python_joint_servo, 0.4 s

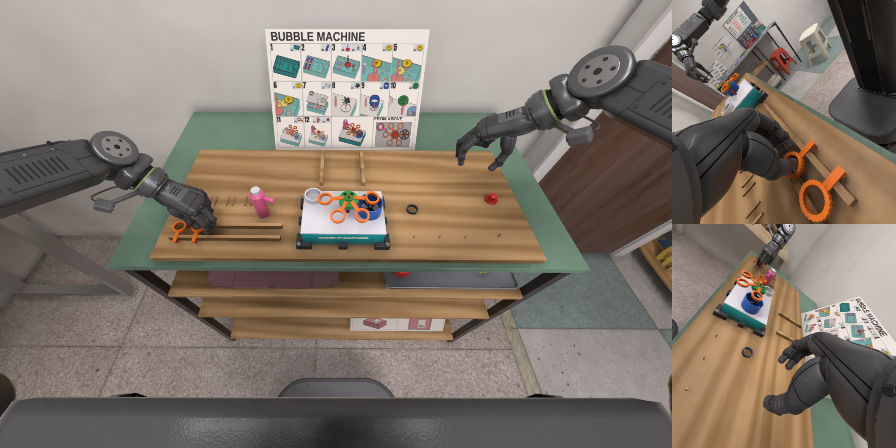R joints 99 63 -100 87 123 -63 -52, 538 -287 161, 0 1 -100, 37 93 1, 46, tips 13 10 104, 20 69 105, 5 69 106, -8 34 56, -18 34 49. L joints 92 64 -113 86 136 -68 -98, 461 301 40, -1 -6 -100, 21 98 -6, 12, tips 13 -27 104, 20 -52 105, 5 -52 106, -9 -34 55, -18 -33 50. Torso joints 683. Base. Head 0 54. Camera 127 0 523, 58 0 -82, 0 -100 0
right.servo_j([1.726, 1.106, -1.738, 1.521, 2.142, -1.104, -0.914])
right.gripper.move(0.046)
right.move_thumb(0.013, 0.010, 0.104)
right.move_index(0.020, 0.069, 0.105)
right.move_middle(0.005, 0.069, 0.106)
right.move_ring(-0.008, 0.034, 0.056)
right.move_little(-0.018, 0.034, 0.049)
left.servo_j([1.600, 1.117, -1.969, 1.497, 2.372, -1.190, -1.705])
left.gripper.move(0.012)
left.move_thumb(0.013, -0.027, 0.104)
left.move_index(0.020, -0.052, 0.105)
left.move_middle(0.005, -0.052, 0.106)
left.move_ring(-0.009, -0.034, 0.055)
left.move_little(-0.018, -0.033, 0.050)
torso.move(0.683)
base.move(0.000, 0.000, 0.000)
head.move(0.002, 0.951)

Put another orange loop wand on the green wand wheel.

right.move_middle(0.005, 0.068, 0.106)
right.move_ring(-0.008, 0.033, 0.056)
left.servo_j([1.595, 1.116, -1.968, 1.495, 2.371, -1.186, -1.708])
left.gripper.move(0.002)
left.move_thumb(0.013, -0.032, 0.105)
left.move_index(0.020, -0.047, 0.105)
left.move_middle(0.005, -0.046, 0.105)
left.move_little(-0.018, -0.033, 0.049)
